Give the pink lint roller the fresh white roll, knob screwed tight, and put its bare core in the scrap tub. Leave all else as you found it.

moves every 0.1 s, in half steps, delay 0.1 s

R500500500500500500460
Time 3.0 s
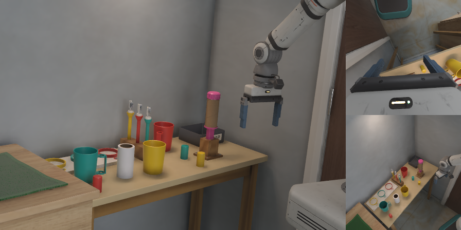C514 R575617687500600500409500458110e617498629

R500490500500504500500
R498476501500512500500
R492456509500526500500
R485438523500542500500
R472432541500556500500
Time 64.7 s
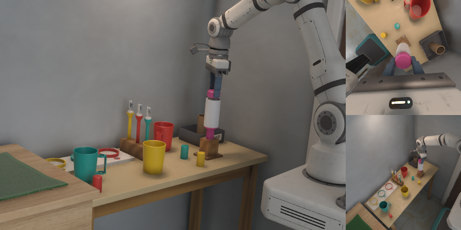C514 R542606739500600500499500600042e589506669

R500500500501622502500
R500500500501612502500
R500500500500570500500
R500500500500526500500
hold
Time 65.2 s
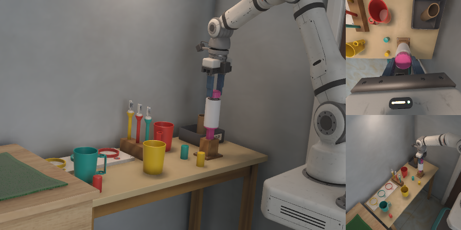C514 R542606739500600500568500573042e589506669

hold
R500498500500500500511
R500496500500492500500
R500496500500450500500
R500498500500406500500
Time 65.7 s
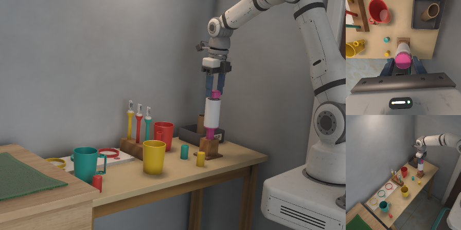C514 R542605739500600500564500577053e589506669

R500500500500384500500
R500500500502380499500
R500500500502380499500
R500500500500380500500
R500500500500378500500
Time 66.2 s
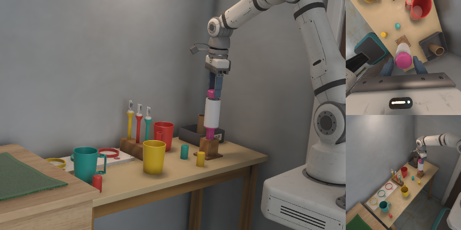C514 R542605739500600500452500588053e589506669

R500500500500378500500
R502498499502380499500
R500498500502380499500
R500500500500380500500
R500500500500380500500
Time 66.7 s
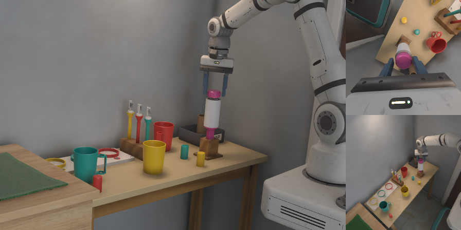C514 R542605739500600500400500495053e589506669

R501500502500380500500
R500500500502380499500
R500500500502380499500
R502500499502378499500
R502498499500378500500
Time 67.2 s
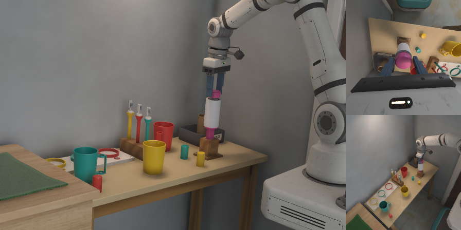C514 R542605739500600500451500413053e589506669

R500498500500380500500
R500500500502380499500
R500500500502380499500
R500500500500380500500
R500500500500380500500
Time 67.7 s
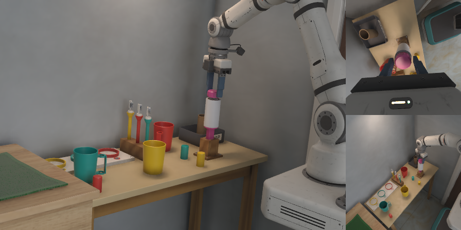C514 R542605739500600500567500425053e589506669

R500500500502380499500
R500498500502378499500
R500500500500378500500
R500500500500388500460
R500500500500430500460
